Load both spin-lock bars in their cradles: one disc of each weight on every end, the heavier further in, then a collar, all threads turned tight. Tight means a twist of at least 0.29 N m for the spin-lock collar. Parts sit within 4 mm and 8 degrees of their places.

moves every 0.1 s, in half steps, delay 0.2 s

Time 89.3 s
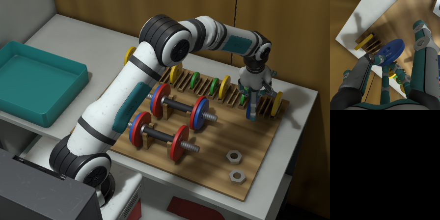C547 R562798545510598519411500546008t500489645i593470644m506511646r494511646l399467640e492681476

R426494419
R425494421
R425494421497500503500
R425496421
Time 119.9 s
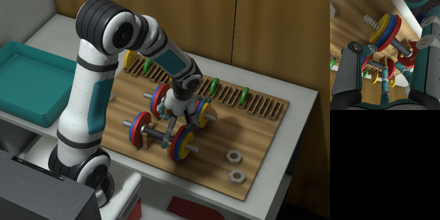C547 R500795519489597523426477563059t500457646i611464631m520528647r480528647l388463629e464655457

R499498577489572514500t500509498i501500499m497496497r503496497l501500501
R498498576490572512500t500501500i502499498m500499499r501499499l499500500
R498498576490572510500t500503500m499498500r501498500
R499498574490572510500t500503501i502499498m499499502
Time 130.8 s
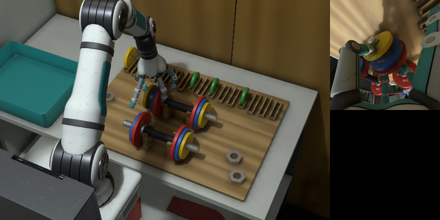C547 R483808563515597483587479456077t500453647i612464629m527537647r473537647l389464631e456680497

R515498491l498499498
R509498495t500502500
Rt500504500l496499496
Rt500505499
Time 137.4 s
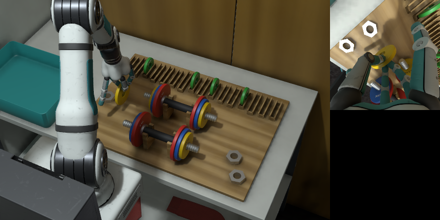C547 R451803565509598518589500455007t500488645i590470645m506509646r494509646l405469643e443667486

R498502401
R497506418i499501500m488478483r513479483
R499508445
R501508467499500502500
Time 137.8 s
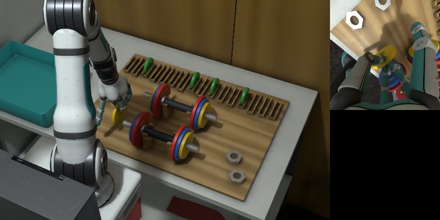C547 R450804543509598517589500455007t500488645i590471645m506509646r494509646l405469643e442659474

R501504486
R503500493
R503498497
hold
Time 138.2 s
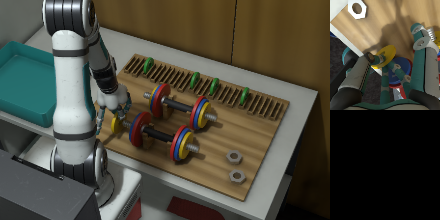C547 R449806537508598517589500455007t500488645i589471645m506509646r494509646l405469643e442658472

hold
R507494495
R515496494
R519496492
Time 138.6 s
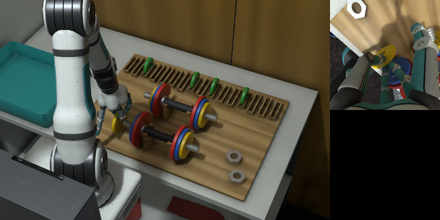C547 R450807537508598516589500455007t500488645i589471645m506509646r494509646l405469643e442658472

R518496491
R515494491500500497500
R513494490499500494500
R514496489495500491500
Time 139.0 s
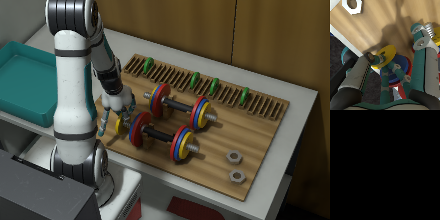C547 R453807536508598516589500455007t500488645i589471645m506509646r494509646l405469643e444658472

R517496488493500487500
R515496491493500487500
R512496494496500489500
hold
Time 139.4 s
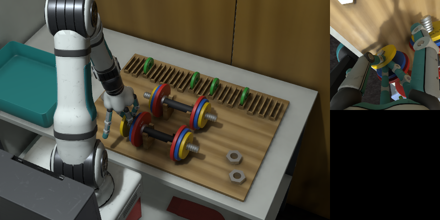C547 R456807534514598513589493455007t500488645i589471645m506509646r494509646l405469643e443658472

hold
hold
R502498494t500514491m494488492r506489492l498499499
R501500496t500501500m500499500r501500500l499500500
R501500496t500500499m500501500r500501500
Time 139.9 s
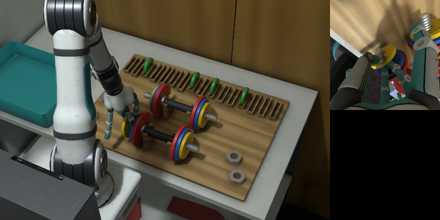C547 R458807533519597511589488455007t500488646i589471645m506509646r494509646l405469643e443659473

Rt500500499m500501500r500501500
R502494494t500500499m500500499r500501499
R501490496t500500499i502499499m501501499r499502499l498499499
R501484496t500496500i506498497m504504500r497506500l495498497
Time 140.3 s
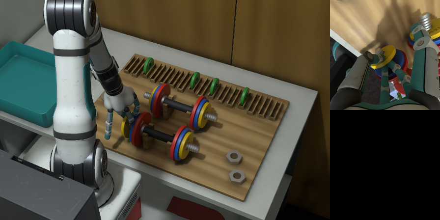C547 R458807533519597511588488455010t500485646i589471645m507511647r493509646l405470644e443659473

R503482497t500491500i514495492m507509500r493511501l490496493
R501482498t500488500i516495490m508510500r491513501l487496490
R500484497t500488500i515495490m508510500r492511501l490497492
R500484497t500489501i511497492m507509501r491513501l495498496
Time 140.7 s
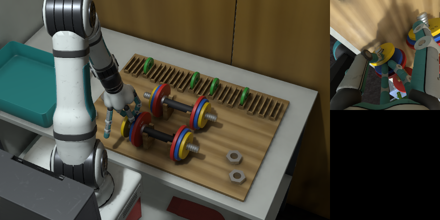C547 R458804533519597511589488455021t500481646i595469642m510514646r490514645l401468641e443657471

R503482497t500490501i506498495m507509501r491514501l496499497
R503482497t500489500i503499497m507510500r489517500l496499497
R504484495t500489500m507510500r490515500l496499496
R507486495498500499500t500491500m506509500r495507500l496498496
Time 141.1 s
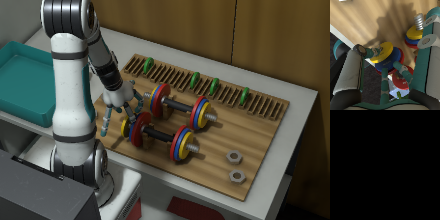C547 R458801533519597511589488455051t500466647i611464631m519526647r480527646l393465635e443656468

R511490493498500496500r499501500l496498496
R512494492498500496500r501498501l497499497
R513496490497500495500m501501500
R513498490498500493500
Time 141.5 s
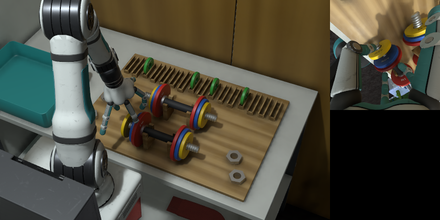C547 R459798532520597511588487455077t500455647i612464629m526536647r471540646l389464631e443655465

R513500490498500493500r501499500
R513504490
R512512492498500496500
R508528494
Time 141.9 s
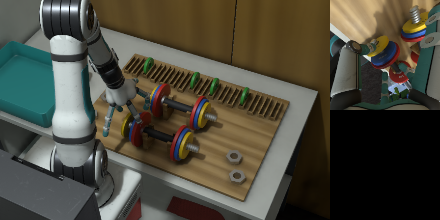C547 R462798531524597509588482456077t500454647i612464629m527537647r472538647l387463629e443655465

R504542495
R512538492
R520526488
R528512484
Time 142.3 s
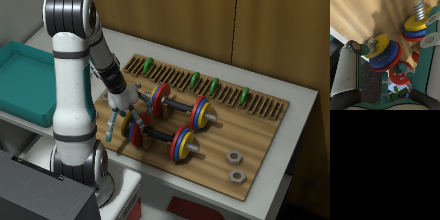C547 R464804529526596507587479456077t500454647i612464629m527537647r473538647l387463629e443658471

R532502480
R527498483
R518498491t500502500
R509498495t500503499
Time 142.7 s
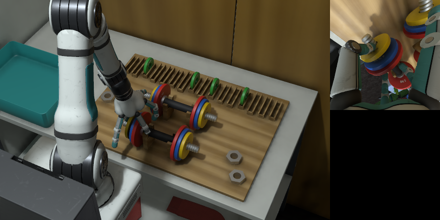C547 R469808527526596508587480456078t500452647i612464629m527537647r473538647l387463629e446659473

R507498495
Rt500505499
Rt500506499
Rt500507499
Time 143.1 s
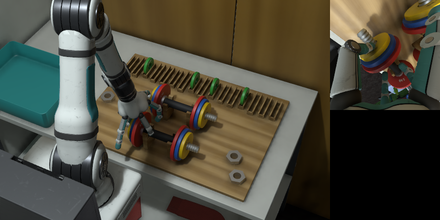C547 R471808526526596508588480456079t500450647i612464629m527537647r473538647l387463629e447658472

Rt500508499
R503498497t500509499
R496494499
R492490501t500510499
R490478502t500509498
R490468502
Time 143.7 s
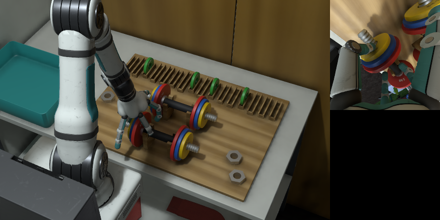C547 R470807526526596508588480456078t500453647i612464629m527537647r473538647l387463629e447658472

R494454501
R502446501t500501500m499499500r501498500
R517456511t500498501m497496500r503495500
R534472528t500496501m495493500r505493500
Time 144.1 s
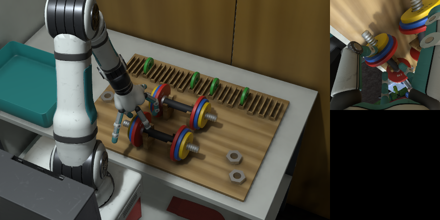C547 R469800527526596508587479456073t500460645i612464629m527537647r473538647l387463629e445656467

R556484548500500503500t500497501m494491500r506492500
R573490562503500505500m493491500r507491500
R583494570506500508500m493491500r507491500
R584496571506500508500m493490500r507490500
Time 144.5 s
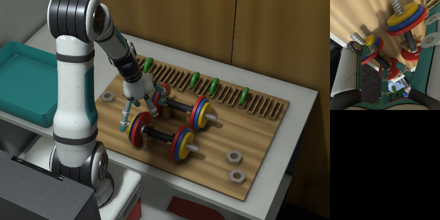C547 R478794535525597508588481456063t500456646i612464629m522530647r478530647l387463629e447655465

R584496571505500507500m493490500r507490500
R583498573506500505500t500506499m498498498r502497498l501500501
R583498570506500505500t500517495i496501504m494492494r506492494l504501503
R583498570505500507500t500502500i501500500m498498500r502498500l499500500
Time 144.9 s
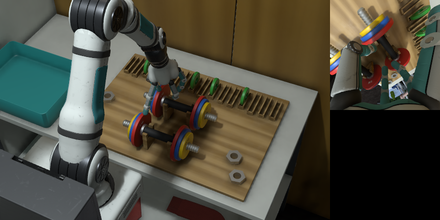C547 R496794551519598511589488455045t500456647i612464629m514519647r486519647l387463629e456661474

R584498571505500507500t500500501m500499502
R584500571506500505500t500500503m501500503
R583508570508500506500t500507501m500499501
R579520567508500509500t500510500
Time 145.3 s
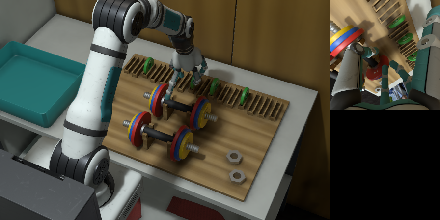C547 R514794567514598514589494455036t500463646i612464630m512517646r488516646l387463629e467671484

R572540561t500510500
R561556549t500511500
R537560530t500509496i500499500m494493496r506492496l503501502
R517552514503500500500t500501500i501499499m499500500r500499500l501500500
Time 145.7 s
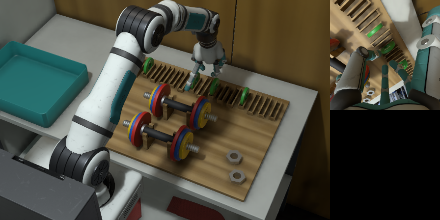C547 R531801582509598518589500455027t500475647i612464630m512516647r488516647l387463629e478686493

R505532504t500501501m501502501
R501516498t500507497i499500500m498496497r503496497l501500501
R500506497t500501501i501500499m502502501r499502501l500500501
Rt500499501
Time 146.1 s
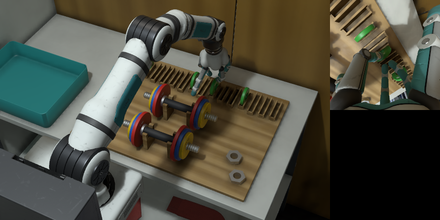C547 R535811585509598518589500455021t500480646i612463630m510515646r490514646l388464629e482697498

R500500500l499500499
hold
R500498497
hold
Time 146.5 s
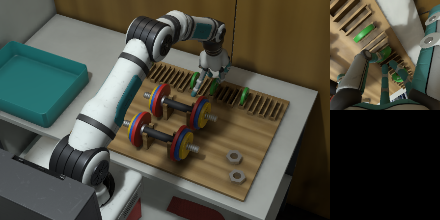C547 R535811585509598519589500455022t500481646i613463629m511515647r489515647l388464630e483698499

R500500497l498499498
R500510497
R498522499t500502500m499498500r501498500l496498496
R498528499t500505500m497496500r503496500
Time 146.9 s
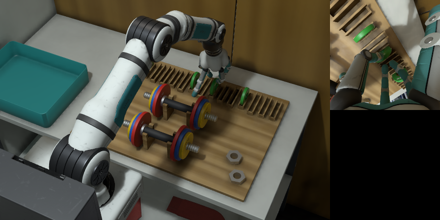C547 R535812585509598519589500455023t500481647i613463629m512516647r489515647l391465633e483698499

R500526497m496496500r503495500l496499496
R500514497t500505500m496495500r503495500
R500504497t500505500m496495499r504495499
Rt500501500m496495499r501499499
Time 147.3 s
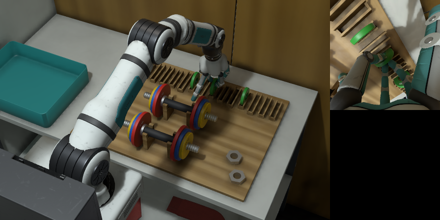C547 R535818585509598519589500455014t500485647i613463629m509513647r491512647l390464632e483701500

Rt500506496i499500501m497495496r504495496l497499497
Rt500517489i495501504m491487490r509486490l499500499
Rt500526481i494502505m487481484r514480484l502501502
R500496497t500527479i494502505m486479482r515479482l505501504
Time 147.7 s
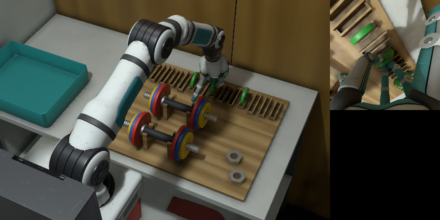C547 R535818585509598519589500455010t500487647i613463629m507510647r493510647l391465632e483702500

R500484497i494502505r514479483l506502504
R501468498t500526480i494502505l505502504
R501444498i494502504l506502504
R497422497i494502504l507502504
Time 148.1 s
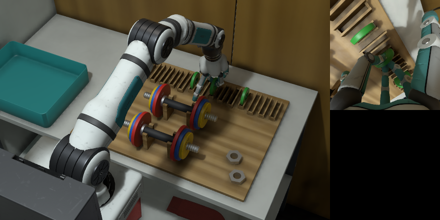C547 R535816585509598519589500455007t500489645i605466636m506510646r494510646l397467637e483701500

R487406494i494502504r513479483l504501503
R474402491i493502504l505501503
R455406489i493502504
R436420487i495502503r513478483l501500500
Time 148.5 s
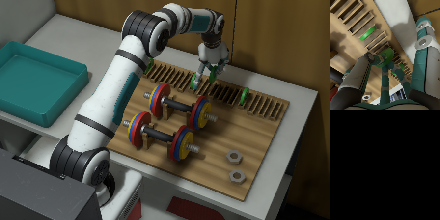C547 R533800585509598519589500455007t500489645i598468641m506510646r494510646l402468641e480692496

R419440483497500500500i495502502l500501500
R407460478l501501500
R400478478
R397490478499500502500l503501501
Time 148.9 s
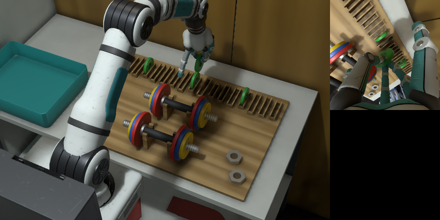C547 R517785582510598518589500455007t500489645i590471645m506510646r494510646l405469643e471678490

R397496478m487479483r512478483l504501502
R397498478497500503500
R398504476
R401514476497500500500
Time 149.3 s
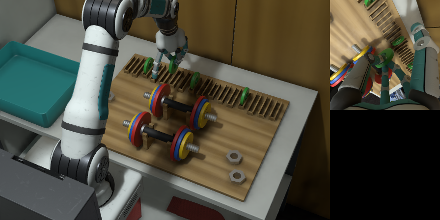C547 R495783578509598517589500455007t500489645i589471645m506510646r494510646l409471644e461669485

R409532475
R420550478499500502500
R441570480
R464582484
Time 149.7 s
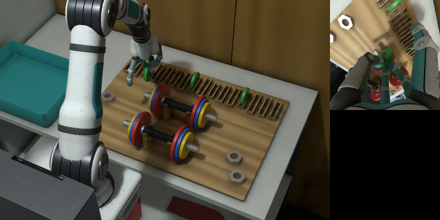C547 R474789573509598516589499455007t500489645i589471645m506510646r494509646l411471645e452666483

R484576487
R496556492
R501532493
R501514496
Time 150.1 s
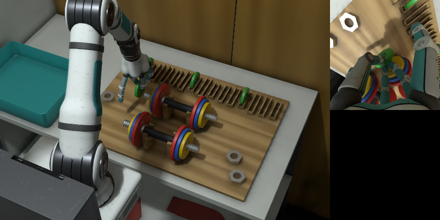C547 R467806571509598515589499455007t500489645i589471645m506510646r494509646l411471645e450671489

R501504496
Rm488478483
hold
R501496498
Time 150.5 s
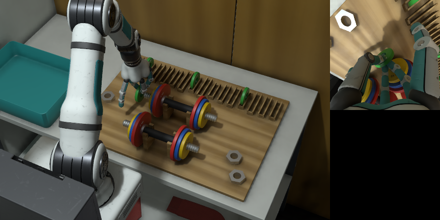C547 R466810570508598516589499455007t500489645i589471645m506510646r494509646l411471645e450673492

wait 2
R508496496r511477483
R516496493
R519496490
R516496490
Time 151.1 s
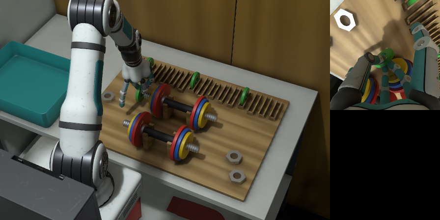C547 R468810570508598516589499455007t500489645i589471645m506509646r494509646l411471645e450673492

R512496492500500497500
R511496493498500496500
R507496495495500491500
R507498495493500487500
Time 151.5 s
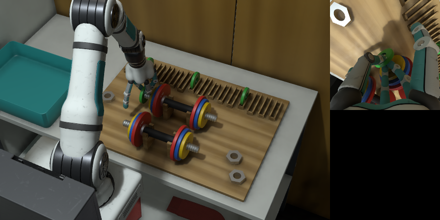C547 R471810569510598515589498455007t500489645i589471645m506509646r493509646l411471645e452673491

R504498495494500488500
R504496495496500489500
R503496497
Rm490478483
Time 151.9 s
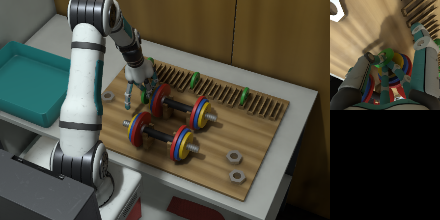C547 R472810568518598511589489455007t500488646i589471645m506509646r493509646l411471645e450673492

hold
hold
R501498498t500514491m495488492r506488492
R501500498t500501500m499500500r500499500
Rt500499500m500501500r500501500
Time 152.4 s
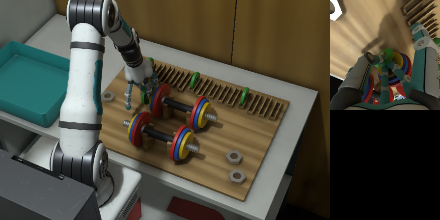C547 R472810568519598510588487455007t500488646i589471645m506509646r493509646l411471645e450674493

R501498496m500501500r499501500
R501494496t500500499m501500499
R501490496t500500499i502499499m501501499r499502499l498499499
R503484497t500496499i503499499m504504500r497506500l497499499
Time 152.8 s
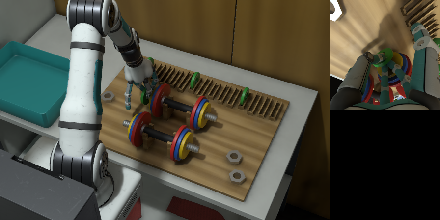C547 R472810568519598510588487455011t500486647i589471645m507511647r492510647l411471645e450674493

R503482497t500491499i513496493m507508500r494510500l487496493
R500482497t500488500i516495490m508509500r491515500l487496492
R500482497t500488501i515495490m507510501r492512501l489496493
R500482497t500489501i511496492m507509501r491514501l493497494
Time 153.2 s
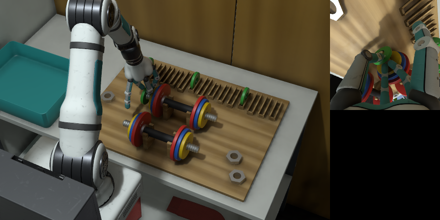C547 R472808568519598510588487455017t500483646i592470644m509513646r490512646l408470644e450672491

R503482497t500490500i507498494m507509500r490514500l492497493
R503482497t500489500i504499496m507509500r489517500l492498493
R503484497t500489500m507510500r489518499
R500484497t500489500m507510500r494508500
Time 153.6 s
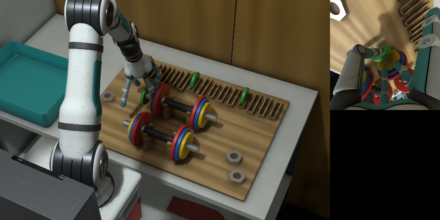C547 R472804568519598510588487455051t500466646i610464632m519526647r479527646l393465634e449671490

R500482497t500489500m507510500r495508501
R503482497t500489500m507510500r497504501
R507484495499500502500t500493500
R509488495493502502500r499501501
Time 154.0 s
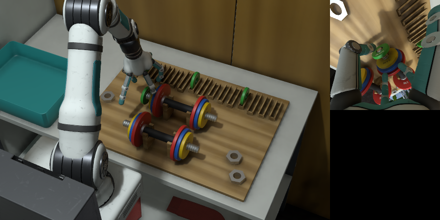C547 R472801568519598510588487455079t500454646i612464629m526536647r470541645l388464630e449669488

R512492494487502503500
R512496494485502503500
R515498494485502503500
R516500493485502503500
